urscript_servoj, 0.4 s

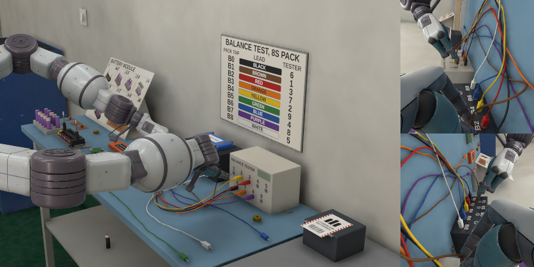R joints -49 114 77 82 145 -33 -123, 923 -422 81, 78 4 -62, 1 100 7, 0, tips 18 44 153, 26 69 155, 9 55 78. L joints 142 17 -119 88 32 -16 22, 927 -160 81, 78 -6 -62, 1 100 -9, 0, tips 21 -44 153, 24 -71 155, 9 -56 79. Torso joints 275. Base. Camera -26 -1702 763, 53 78 -32, 83 -56 0
servoj([-0.8582, 1.9983, 1.3458, 1.4312, 2.5380, -0.5719, -2.1391]) # right
rq_move(255) # right
set_thumb([0.018, 0.044, 0.153]) # right
set_index([0.026, 0.069, 0.155]) # right
set_middle([0.009, 0.055, 0.078]) # right
servoj([2.4723, 0.3007, -2.0737, 1.5375, 0.5541, -0.2837, 0.3815]) # left
rq_move(255) # left
set_thumb([0.021, -0.044, 0.153]) # left
set_index([0.024, -0.071, 0.155]) # left
set_middle([0.009, -0.056, 0.079]) # left
set_torso([0.275])
set_base([0.000, 0.000, 0.0000])

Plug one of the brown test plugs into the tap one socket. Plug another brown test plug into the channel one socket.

servoj([-0.8567, 1.9984, 1.3438, 1.4322, 2.5348, -0.5664, -2.1364]) # right
set_thumb([0.026, 0.057, 0.150]) # right
set_index([0.026, 0.058, 0.152]) # right
set_middle([0.009, 0.055, 0.079]) # right
servoj([2.4635, 0.3063, -2.0641, 1.5382, 0.5436, -0.2844, 0.3824]) # left
set_thumb([0.024, -0.054, 0.150]) # left
set_index([0.025, -0.063, 0.152]) # left
set_middle([0.009, -0.056, 0.078]) # left
set_base([0.000, 0.000, -0.0002])
